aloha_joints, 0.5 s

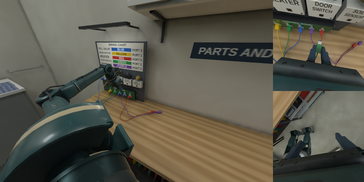R joints 26 117 0 123 -54 99 -150, 271 -375 303, 0 0 -100, 0 -100 0, 110. L joints 111 112 -96 91 81 -76 1, 313 689 168, 43 18 -88, 39 -92 0, 17. Torso joints 406. Base. Head 57 29. Camera 78 77 501, 47 74 -48, 84 -54 0
[1.946, 1.957, -1.681, 1.584, 1.422, -1.320, 0.017, 0.15, 0.462, 2.037, -0.004, 2.150, -0.946, 1.721, -2.627, 1.00, 0.406, 0.000, 0.000, 0.000, 1.001, 0.501]

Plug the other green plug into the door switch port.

[1.919, 1.778, -1.700, 1.394, 1.394, -1.258, 0.125, 0.00, 0.463, 2.037, -0.005, 2.150, -0.946, 1.722, -2.627, 1.00, 0.406, 0.000, 0.000, 0.000, 1.000, 0.501]
